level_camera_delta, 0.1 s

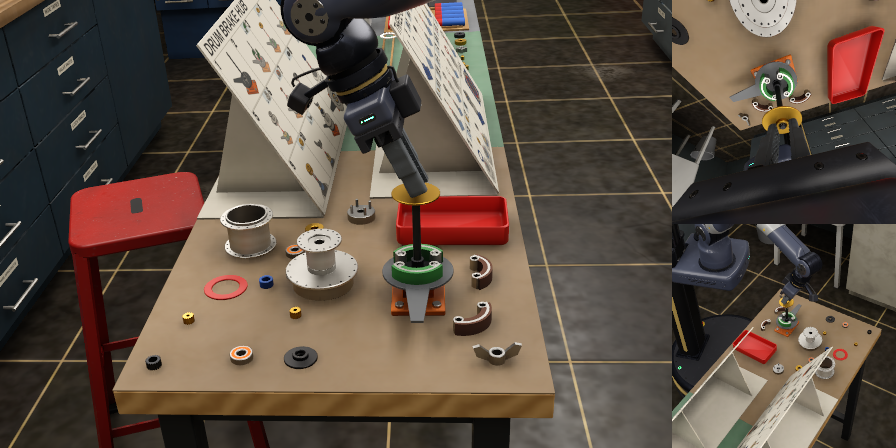R 61 416 847, 41 91 -6, 14 0 99, 17. Camera 573, -3 48 88, 100 7 0

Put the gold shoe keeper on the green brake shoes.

R500527500500500500483
